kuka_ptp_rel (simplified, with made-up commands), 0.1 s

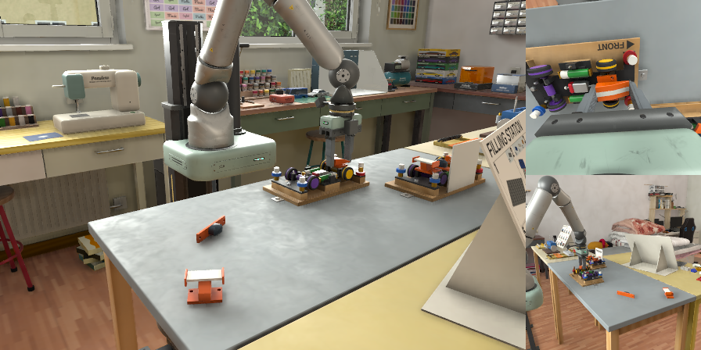R joints 2 25 30 119 -20 40 40, 439 168 67, 0 0 -100, -2 100 0, 56. Torso joints 465. Camera 1189 -623 373, -77 56 -31, 58 81 0

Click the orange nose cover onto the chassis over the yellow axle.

PTP_REL {A1 -0.30, A2 0.44, A3 -0.29, A4 -0.01, A5 -0.32, A6 -0.37, A7 0.28}
GRIP(45.9)
